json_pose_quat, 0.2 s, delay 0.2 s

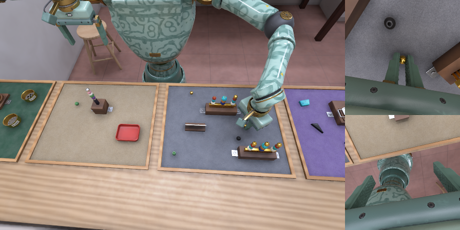R 373 -175 259, 0 0 -100, 0 -100 0, 110. L 556 405 14, -1 1 -100, -87 -50 0, 12. Base. Camera 881 168 657, -49 -7 -87, -6 100 -5
{"right": {"position": [0.373, -0.175, 0.259], "rotation": [0.000, 1.000, 0.000, 0.000], "gripper": 0.110}, "left": {"position": [0.556, 0.405, 0.014], "rotation": [0.002, -0.866, 0.499, 0.005], "gripper": 0.012}, "base": [0.000, 0.000, 0.000]}

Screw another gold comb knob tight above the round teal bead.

{"left": {"position": [0.556, 0.404, 0.023], "gripper": 0.000}}
